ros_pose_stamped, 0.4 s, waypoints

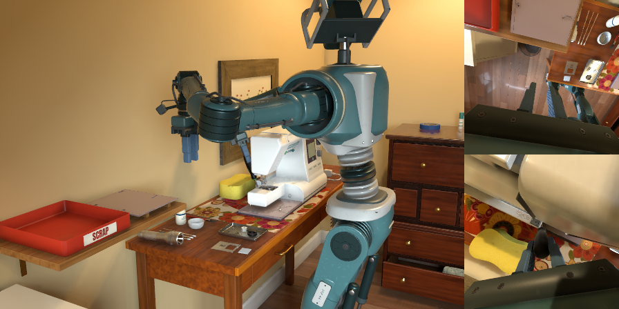R 512 -297 951, -29 -15 -95, -62 78 7, 25. L 357 328 1098, 0 0 -100, -1 -100 0, 23. Base. Camera -393 1389 1382, 49 -85 -21, -87 -50 -2
right_pose: {position: {x: 0.5117, y: -0.2966, z: 0.9505}, orientation: {x: 0.331, y: -0.930, z: 0.021, w: 0.161}}
right_gripper: {position: 0.0253}
left_pose: {position: {x: 0.3569, y: 0.3284, z: 1.0980}, orientation: {x: -1.000, y: 0.003, z: -0.001, w: 0.001}}
left_gripper: {position: 0.0233}
base: {forward: 0.0000, left: 0.0000, turn_left: 0.000}

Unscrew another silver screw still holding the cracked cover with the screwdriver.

right_pose: {position: {x: 0.5111, y: -0.2956, z: 0.9513}, orientation: {x: -0.101, y: -0.981, z: 0.090, w: 0.139}}
right_gripper: {position: 0.0003}
left_pose: {position: {x: 0.3566, y: 0.3283, z: 1.0980}, orientation: {x: -1.000, y: 0.003, z: -0.001, w: 0.001}}
